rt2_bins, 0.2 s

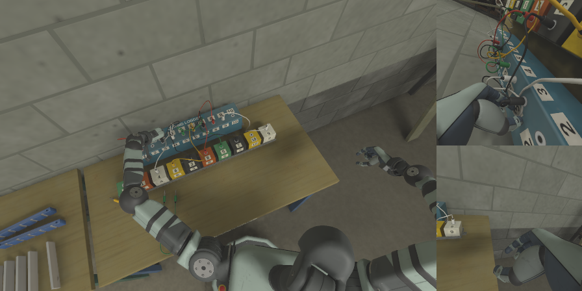R 506 -304 1069, 7 57 -82, 99 -13 -1, 16, tips 12 19 104, 13 59 105, 5 36 62, -8 34 56. L 567 570 933, 27 28 -92, -74 67 -2, 7, tips 12 -26 105, 13 -54 106, 5 -37 62, -8 -34 55. Base. Camera 68 127 1915, 45 13 -89, 15 -99 -6

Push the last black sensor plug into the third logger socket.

0 128 128 128 128 128 128 206 128 128 128 128 128 128 128 128 128 128 128 128 128 128 124 128 128 128 238 128 128 128 128 131 128 128 128 128 128 128 128 128 128 128
